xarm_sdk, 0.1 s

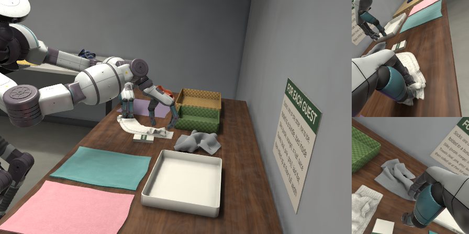R 950 -120 902, 3 0 -100, 100 -7 3, 49, tips 21 23 153, 30 93 154, 6 93 154. L 722 122 824, 1 -2 -100, -54 84 -3, 2, tips 21 -43 155, 30 -66 156, 6 -65 155. Base. Camera 1146 -1434 1402, -10 94 -33, 99 14 9
right.set_servo_cartesian([950.4, -119.8, 902.0, 178.4, 0.1, 86.2])
right.set_gripper_position(353)
right.move_thumb(21.5, 23.0, 153.2)
right.move_index(29.7, 92.8, 154.3)
right.move_middle(5.8, 92.9, 154.3)
left.set_servo_cartesian([722.0, 121.9, 823.6, -178.5, -0.2, -147.3])
left.set_gripper_position(14)
left.move_thumb(21.0, -43.0, 154.5)
left.move_index(29.7, -65.6, 155.8)
left.move_middle(5.5, -65.0, 155.1)
base.move(0.0, 0.0, 0.0)

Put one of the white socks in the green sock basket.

right.set_servo_cartesian([950.7, -119.7, 901.8, 178.4, 0.1, 86.2])
right.move_thumb(21.6, 23.2, 153.2)
right.move_index(29.6, 92.9, 154.2)
right.move_middle(5.8, 93.3, 154.8)
left.set_servo_cartesian([721.1, 122.4, 821.6, -178.7, -0.3, -147.3])
left.set_gripper_position(0)
left.move_thumb(25.0, -79.0, 140.5)
left.move_index(28.7, -46.6, 145.8)
left.move_middle(6.5, -53.0, 149.1)
base.move(0.0, 0.1, 0.0)
